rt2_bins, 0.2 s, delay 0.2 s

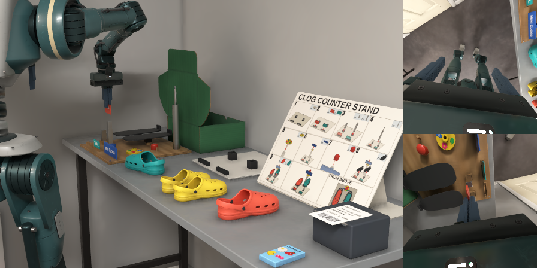R 573 -161 971, 1 1 -100, -61 79 1, 2. L 271 51 1077, 0 0 -100, 0 -100 0, 110. Base. Camera -1426 -807 1294, 97 14 -21, 14 -99 -1

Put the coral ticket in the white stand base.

0 113 84 133 128 128 128 255 128 128 128 128 128 128 0 128 128 128
